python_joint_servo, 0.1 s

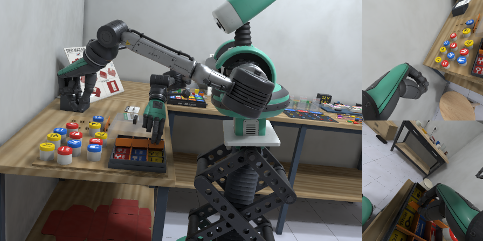R joints 71 20 -80 115 70 -56 -12, 311 158 876, 5 13 -99, -17 98 12, 0, tips 14 39 124, 23 52 125, 6 52 125, -10 43 56, -22 42 51. L joints 81 92 -56 97 105 -71 -21, 477 458 1046, 1 0 -100, -90 43 -1, 0, tips 16 -42 124, 24 -51 125, 7 -51 125, -10 -41 60, -22 -40 54. Torso joints 221. Camera 169 1317 1298, 5 -96 -28, -99 -9 13
right.servo_j([1.246, 0.346, -1.401, 2.002, 1.224, -0.982, -0.201])
right.gripper.move(0.000)
right.move_thumb(0.014, 0.039, 0.124)
right.move_index(0.023, 0.052, 0.125)
right.move_middle(0.006, 0.052, 0.125)
right.move_ring(-0.010, 0.043, 0.056)
right.move_little(-0.022, 0.042, 0.051)
left.servo_j([1.421, 1.611, -0.986, 1.690, 1.839, -1.231, -0.366])
left.gripper.move(0.000)
left.move_thumb(0.016, -0.042, 0.124)
left.move_index(0.024, -0.051, 0.125)
left.move_middle(0.007, -0.051, 0.125)
left.move_ring(-0.010, -0.041, 0.060)
left.move_little(-0.022, -0.040, 0.054)
torso.move(0.221)

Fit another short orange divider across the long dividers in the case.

right.servo_j([1.244, 0.343, -1.404, 1.997, 1.220, -0.984, -0.191])
right.move_thumb(0.015, 0.052, 0.120)
right.move_index(0.022, 0.045, 0.123)
right.move_middle(0.006, 0.045, 0.121)
left.move_thumb(0.016, -0.045, 0.123)
left.move_index(0.023, -0.048, 0.124)
left.move_middle(0.006, -0.049, 0.124)
left.move_little(-0.021, -0.040, 0.054)
